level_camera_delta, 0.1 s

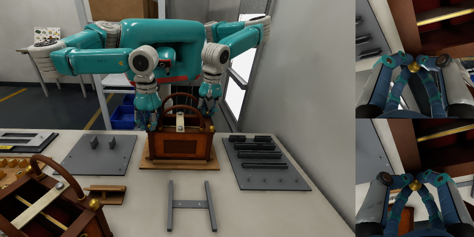R -86 317 459, 0 100 0, 52 0 -85, 11, tips 0 -12 121, 12 0 122, 0 13 122, -12 0 122. L 124 316 557, 0 100 1, -86 1 -52, 11, tips 0 11 122, 12 0 122, 0 -13 122, -12 0 122. Base. Camera 1306, 1 53 85, 100 -3 0

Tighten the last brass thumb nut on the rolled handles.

R500498500500503500489t500513491i478500485m500479485r521500486 L500498501500503500489t500487491i478500485m500522485r521500486 B500500500
